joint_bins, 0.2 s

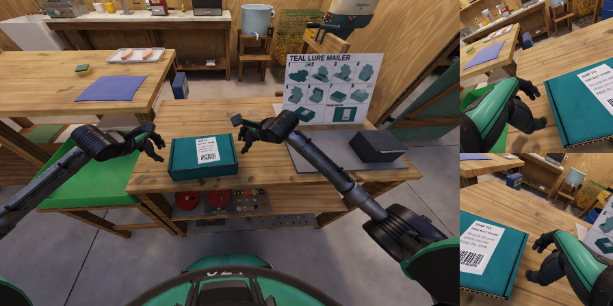R joints 31 32 -37 118 24 -78 56, 496 -76 82, 5 29 -96, 100 -5 3, 46, tips 15 16 125, 24 77 125, 6 78 125, -10 40 66, -21 39 60. L joints 15 55 -20 126 34 -69 61, 473 216 83, 9 -27 -96, -98 -22 -3, 46, tips 15 -16 124, 24 -77 125, 7 -77 125, -10 -41 66, -22 -39 59. Torso joints 286. Base. Head -3 46. Camera 116 -5 496, 64 -4 -77, -6 -100 0

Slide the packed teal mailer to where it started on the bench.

123 124 123 121 119 136 130 122 128 128 128 128 128 128 128 128 128 128 128 128 128 128 128 126 120 120 121 116 134 128 122 128 128 128 128 128 128 128 128 128 128 128 128 128 128 128 128 128 128 128 128 128
